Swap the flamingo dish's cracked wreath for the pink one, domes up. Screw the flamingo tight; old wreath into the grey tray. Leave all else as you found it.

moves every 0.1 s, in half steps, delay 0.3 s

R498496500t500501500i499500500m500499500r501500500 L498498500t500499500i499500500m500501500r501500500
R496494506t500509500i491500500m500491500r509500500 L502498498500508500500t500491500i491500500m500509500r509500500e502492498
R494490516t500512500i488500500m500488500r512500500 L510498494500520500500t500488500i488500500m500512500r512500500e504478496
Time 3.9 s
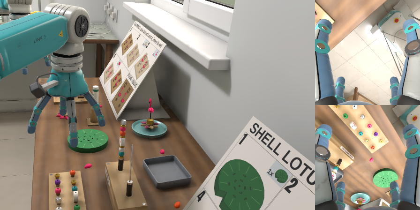C523 R461584411500600500461500592126t500427623i572500623m500572623r428500623e427541347 L403584506500600500539500408126t500573623i573500623m500427623r427500623e363546565

R490482538t500511500i489500500m500489500r511500500 L522496488500540500500t500489500i489500500m500511500r511500500e510478488
R484472560t500508499i490500499m500490499r510500499 L536496482500564500500t500491500i489500500m500511500r511500500
R479466574t500506500i490500500m500490500r510500500 L548498478500586500500t500494500i489500500m500511500r511500500
R477464578t500505500i489500500m500489500r511500500 L554500474500598498500t500495500i489500500m500511500r511500500
R482470566t500506500i488500500m500488500r512500500e518486552 L556500472500602498500t500495500i489500500m500511500r511500500
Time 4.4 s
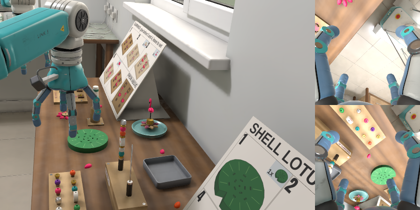C523 R459582417500600500461500592107t500440623i560500624m500560624r440500624e428540350 L406584505500600500517500401108t500561623i561500623m500439623r439500623e364543564

R486478544t500507500i489500500m500489500r511500500e510474536 L556498472500604498500t500494500i489500500m500511500r511500500
R492486520t500508500i489500500m500489500r511500500e502478514 L556498472500604498500t500493500i489500500m500511500r511500500
Rt500508500i495500500m500495500r505500500 L556498472500604500500t500492500i489500500m500511500r511500500
Rt500508500i495500500m500495500r505500500 L558498472500604500500t500491500i495500500m500505500r505500500
R498498500t500508500i497500500m500497500r503500500 L558498472500604498500t500491500i495500500m500505500r505500500
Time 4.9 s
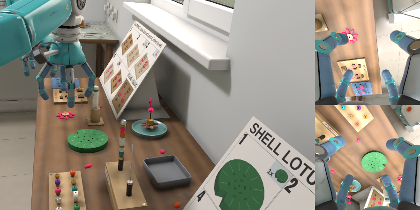C523 R455575433500600500461500592082t500449623i545500623m500545623r455500623e433537364 L422585498500600501433501426083t500552624i545500624m500455624r455500624e372542552

Rt500501500i492500499m500492499r508500499 L554498474500600498500t500493500i498500500m500502500r502500500
Rt500511498i480500495m500480495r520500495 L550498476500592498500t500494499i486500497m500514497r514500497
Rt500503499i496500499m500496499r504500499 L538498480500572498500t500496500i499500500m500501500r501500500
Rt500513498i488500497m500488497r512500497 L524498486500548498500t500492499i490500498m500510498r510500498
Rt500499501i510500502m500510502r490500502 L512498494500528498500t500498500i505500501m500495501r495500501
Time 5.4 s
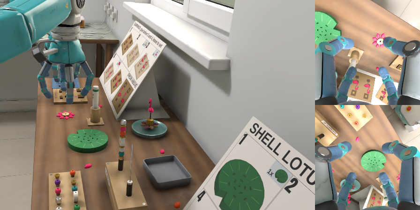C523 R455575433500600500461500592065t500458623i536500623m500536623r464500623e433535365 L437585491500600501401500510063t500540624i537500624m500463624r463500624e379540537

Rt500498501 L504498498
L500496500500502500500
hold
Lt500501500
hold
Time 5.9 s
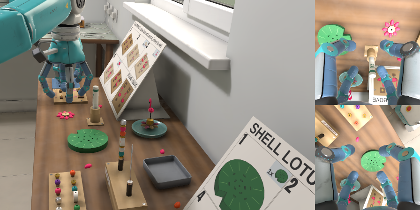C523 R455575433500600500461500592057t500464623i534500623m500534623r466500623e433535365 L442586489501600501409500541055t500535623i533500623m500467623r467500623e381539529

hold
R498494498 L496494498
hold
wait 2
B501500500
B508500497
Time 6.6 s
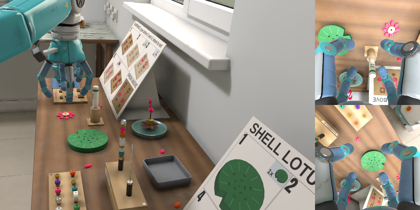C523 R455574433500600500461500592061t500463623i537500623m500537623r463500623e433535365 L442585489500600501409500541057t500536623i535500623m500465623r465500623e381539529

B520500493
B532500486
B543499481
B552498478
B559497480
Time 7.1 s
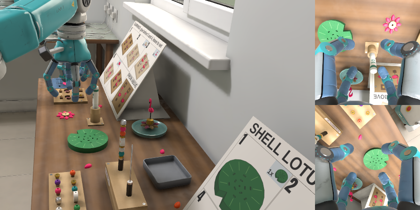C523 R460574434500600500461500592061t500463623i537500623m500537623r463500623e437535366 L447585490501600501409500542057t500536623i535500623m500465623r465500623e386539530

B563497482
B562496483
B560496486
B553495493
B544495499
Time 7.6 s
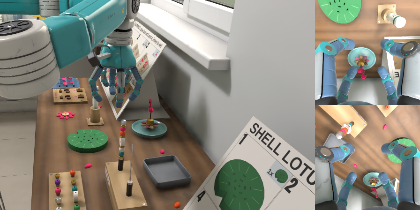C523 R486574433500600500470500596061t500463623i537500623m500537623r463500623e456535367 L480585489500600500414500550057t500536623i535500623m500465623r465500623e419539535

B533494507
B520494514
hold
hold
hold
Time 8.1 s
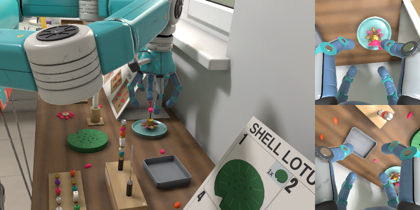C523 R506574429500600500478500598061t500463623i537500623m500537623r463500623e472535365 L504585486500600501418500557057t500536623i535500623m500465623r465500623e450539536

hold
hold
hold
hold
hold
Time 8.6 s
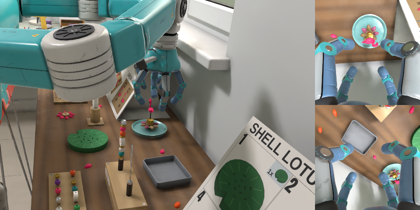C523 R508574433500600500475500597061t500463623i537500623m500537623r463500623e477535369 L504585490500600501416500554058t500536623i535500623m500465623r465500623e450539538

hold
L500508502 B500500500
L503520504500498500500
L507540507500496500500
L510558511500494500500
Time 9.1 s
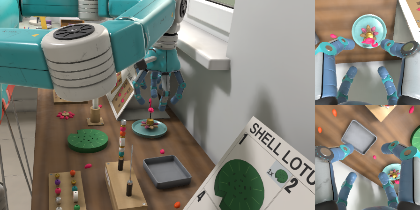C523 R508574433500600500475500597061t500463623i537500623m500537623r463500623e477535369 L504585490500600501416500554058t500536623i535500623m500465623r465500623e450539538

L507568509
L503568504
L500568500
L500564500t500496500i496500500m500504500r504500500
L498554500t500488500i488500500m500512500r512500500
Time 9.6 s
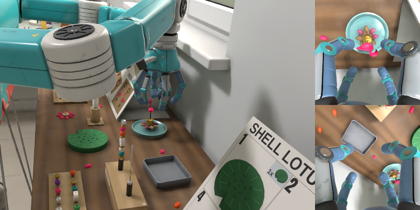C523 R508574433500600500475500597061t500463623i537500623m500537623r463500623e477535369 L506600492500600500414500552058t500536623i535500623m500465623r465500623e450545538

L498540500i488500500m500512500r512500500
L500526500t500488500i487500500m500513500r513500500
L498518500t500488500i487500500m500513500r513500500
L498508500t500488500i487500500m500513500r513500500
Lt500498499i496500498m500504498r504500498
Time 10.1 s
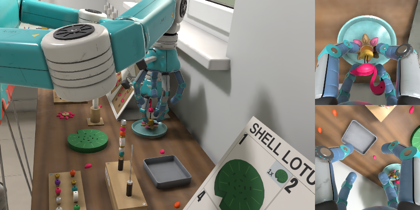C523 R508574433500600500475500597061t500463623i537500623m500537623r463500623e477535369 L506615492500600500415500552038t500525623i526500623m500474623r474500623e449554537

Lt500498498i492500496m500506496r506500496
Lt500494495i486500492m500510493r510500493
Lt500495497i489500495m500507496r507500496
hold
Li491500495
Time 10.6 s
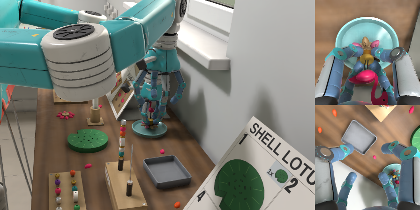C523 R508574433500600500475500597061t500463623i537500623m500537623r463500623e477535369 L506617492500600500414500552019t500517622i518500623m500485622r486500622e449555537

Lm500505498
hold
hold
hold
Li491501496
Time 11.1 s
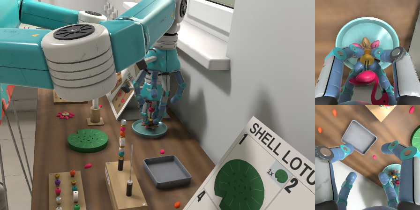C523 R508574433500600500475500597061t500463623i537500623m500537623r463500623e477535369 L506617492500600500414500552017t500516622i517500622m500485622r486500621e449555537

Li491501496r506501497
L498494498i491501496r506501497
Li491501496r506501497
Li491501496r506501497
Li491501496r506501497
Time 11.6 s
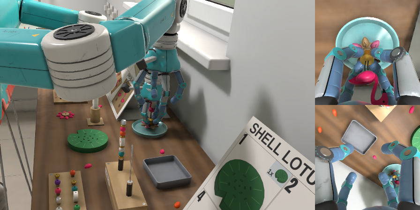C523 R508574433500600500475500597061t500463623i537500623m500537623r463500623e477535369 L506617492500600500414500552017t500516622i517500622m500485622r486500621e449555537

Li491501496r506501497
L500500500500498500500i491501496r506501497
L500506500500492500500i491501496r506501497
L498504500500476500500i491501496r506501497
L498502500500456500500t500495498i490501496r507501497
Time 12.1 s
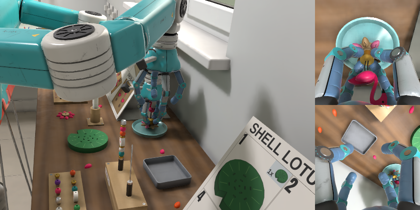C523 R508574433500600500475500597061t500463623i537500623m500537623r463500623e477535369 L506617492500600500414500552017t500516622i517500622m500485622r486500621e449555537

L498502500500428500500t500494497i489501495m500507497r508501496
L496502501500402500500t500493497i487501494m500508497r510501495
L496502501500390500500t500493496i486502493m500509496r511501494
L498502500500388500500i487502493r511502494
L498502498500388502500i487502494r511502494e495514497
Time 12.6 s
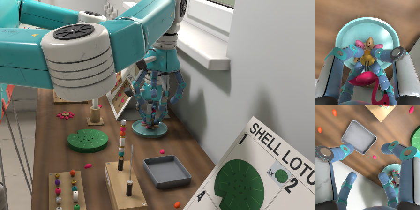C523 R508574433500600500475500597061t500463623i537500623m500537623r463500623e477535369 L506617492501600500401500512017t500516622i517500622m500486621r487500621e449556537

L498502498500388502500i487502494r511502494
L498502498500388500500i488502494r511502494
L498502498500388500500i488502494r511502494
L498502498500388500500i488502494r511502494
L500502498500386500500t500493497i488502494m499508496r511502494
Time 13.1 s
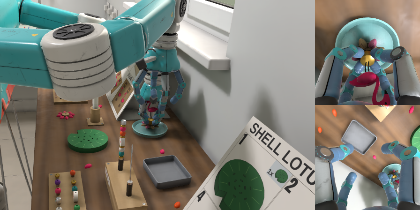C523 R508574433500600500475500597061t500463623i537500623m500537623r463500623e477535369 L505617492500600501438501422016t500516621i516500622m500486621r487500621e449557537

L500502498500386500500i488502494m499508496r511502494
L500502498500388500500i488502495m499508496r512502494
L500502500500388500500i488502495m499509496r512502494e497516496
L500502500500388500500i488502495m499509496r512502494
L500502500500386500500i488502494m499509496r512502493
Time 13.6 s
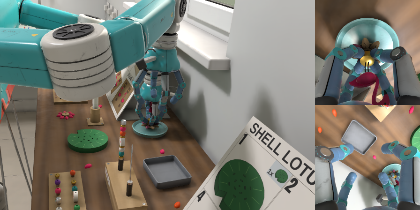C523 R508574433500600500475500597061t500463623i537500623m500537623r463500623e477535369 L505617492500600501535501406016t500515621i516500622m500485621r487500621e449558537

L500502500500386500500i488502494m499509496r512502493
L500502502500386500500i488502494m499509496r512502493
L500502502500388500500i488502494m499509496r512502494
L500502502500388500500i488502494m499509496r512502493
L500500502500394500500t500495498i491502496m499507497r509502495
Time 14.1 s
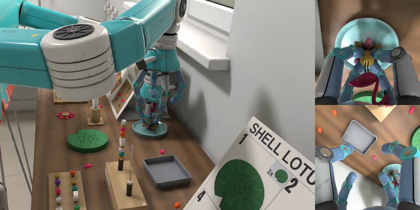C523 R508574433500600500475500597061t500463623i537500623m500537623r463500623e477535369 L505617491500600501598500482016t500515621i516500622m500485621r487500620e448560536

L500498502500432500500t500498499i497501499m500502499r503501499
L499496504t500501500i501500500m500499500r499500500
L499492504500496500500t500502500i502500500m500498500r498500500
L499488504500506500500t500503500i503500500m500497500r497500500
L498488500500542500500t500504500i504500500m500496500r497500500
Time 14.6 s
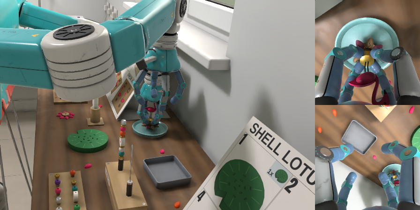C523 R508574433500600500475500597061t500463623i537500623m500537623r463500623e477535369 L506617491500600501581499558017t500516621i517500622m500485622r486500621e448562535

L498492498500580500500t500503500
L498498500500598500500m500497500r497500500e500500500
L498498500500602500500t500502501i503500501m500496501r495500501
L498498498500604500500t500503501m500496501r495500501
L498496498500602498500t500503501r495500501
